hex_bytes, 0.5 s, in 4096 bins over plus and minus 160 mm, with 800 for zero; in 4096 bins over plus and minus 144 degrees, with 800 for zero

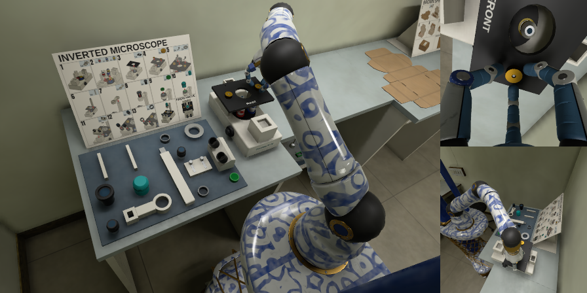R 225 601 776, 0 100 0, -33 0 94, 34, tips 0 -25 147, 22 12 146, -22 12 146. Base. Camera 754, 11 78 62, 99 -14 0

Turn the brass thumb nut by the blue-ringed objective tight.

7FB8057F47FF801474C32800800800800800800800800800800800800
